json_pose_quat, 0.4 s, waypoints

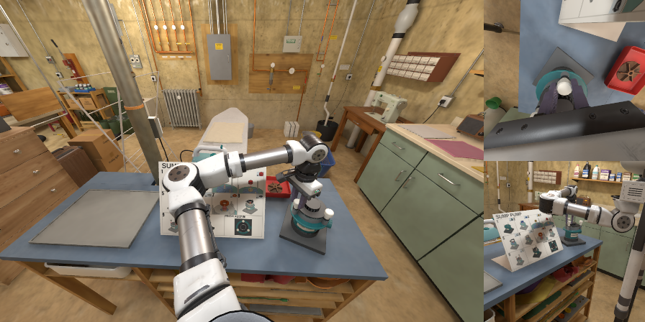R 650 -205 171, -1 -1 -100, 90 43 -1, 27. Base. Camera 258 -1 629, 82 -1 -57, -1 -100 0
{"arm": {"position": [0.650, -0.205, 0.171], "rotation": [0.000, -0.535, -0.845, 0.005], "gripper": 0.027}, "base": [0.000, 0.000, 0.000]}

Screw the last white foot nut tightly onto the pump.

{"arm": {"rotation": [0.000, -0.539, -0.842, 0.005], "gripper": 0.042}}
